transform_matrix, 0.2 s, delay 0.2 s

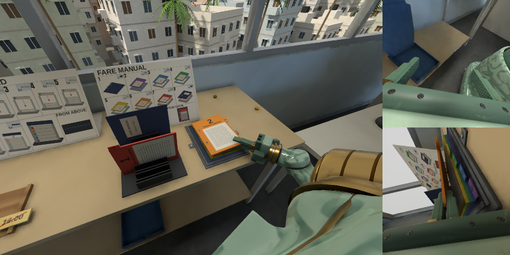R 366 -435 856, 94 32 -10, -9 -6 -99, 5. L 361 246 615, 21 -85 -48, -97 -25 1, 110. Base. Head -37 43. Camera 163 -50 1303, 58 -44 -69, -61 -80 0
right matrix: 0.321 -0.090 0.943 0.366 -0.946 -0.062 0.317 -0.435 0.031 -0.994 -0.105 0.856; gripper: 0.005
left matrix: 0.132 -0.969 0.209 0.361 -0.464 -0.247 -0.851 0.246 0.876 0.015 -0.482 0.615; gripper: 0.110
base: 0.000 0.000 0.000
head: -0.651 0.758

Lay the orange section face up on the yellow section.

right matrix: 0.322 -0.090 0.942 0.366 -0.946 -0.063 0.317 -0.435 0.031 -0.994 -0.105 0.856; gripper: 0.026
left matrix: 0.131 -0.969 0.209 0.361 -0.464 -0.247 -0.851 0.246 0.876 0.015 -0.482 0.615
